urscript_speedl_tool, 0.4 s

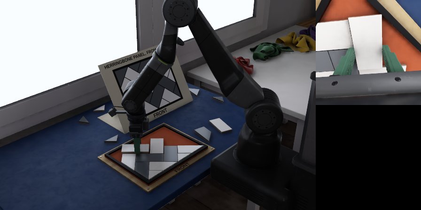R -89 864 1283, 0 100 0, 1 0 100, 50. Base. Camera 903, -1 47 88, 100 1 0

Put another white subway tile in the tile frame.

speedl(in_tool([-0.004, -0.001, 0.010, 0.00, 0.00, 0.00]), a=5)
rq_move(104)
set_base([0.000, 0.000, 0.000])
